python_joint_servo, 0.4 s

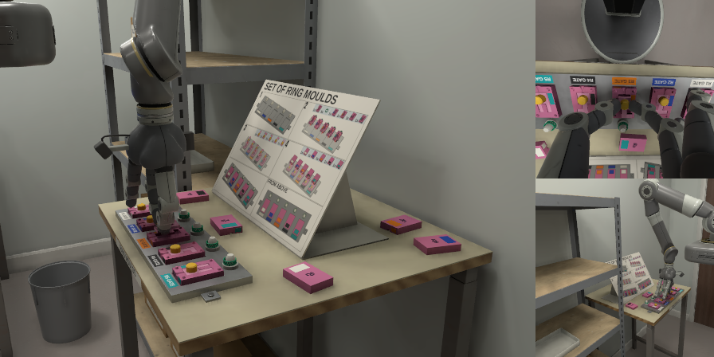R joints -25 57 -23 145 -39 -33 -24, 313 1 56, 0 3 -100, 2 100 3, 12, tips 0 -19 176, 30 108 170, 0 16 178, -30 102 174. Torso joints 982. Base. Camera 95 -827 376, 45 85 -28, 89 -46 0
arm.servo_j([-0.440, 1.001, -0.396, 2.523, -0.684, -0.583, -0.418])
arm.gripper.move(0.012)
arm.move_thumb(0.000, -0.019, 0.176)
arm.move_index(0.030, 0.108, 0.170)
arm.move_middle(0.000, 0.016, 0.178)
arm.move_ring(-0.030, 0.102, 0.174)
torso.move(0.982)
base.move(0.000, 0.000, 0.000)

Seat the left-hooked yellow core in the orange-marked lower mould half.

arm.servo_j([-0.437, 1.031, -0.387, 2.512, -0.648, -0.600, -0.416])
arm.gripper.move(0.000)
arm.move_thumb(0.000, -0.012, 0.173)
arm.move_index(0.030, 0.109, 0.170)
arm.move_middle(0.000, 0.005, 0.174)
arm.move_ring(-0.030, 0.108, 0.170)
